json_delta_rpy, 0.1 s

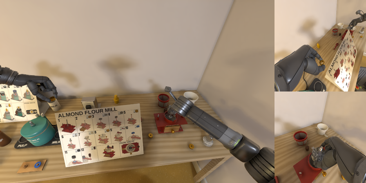R 592 -77 169, 27 32 -91, 77 -64 0, 32, tips 16 15 124, 15 80 125, 6 45 62, -10 43 56, -22 42 51. L 359 495 347, -11 -41 -91, -96 26 0, 7, tips 16 -30 124, 16 -60 126, 7 -45 63, -10 -43 56, -22 -42 51. Base. Camera 79 23 693, 75 19 -63, 24 -97 0

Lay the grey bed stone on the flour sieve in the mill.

{"right": {"position": {"x": 0.0, "y": -0.1, "z": -10.9}, "grip": 0.17}, "left": {"grip": 0.00}}
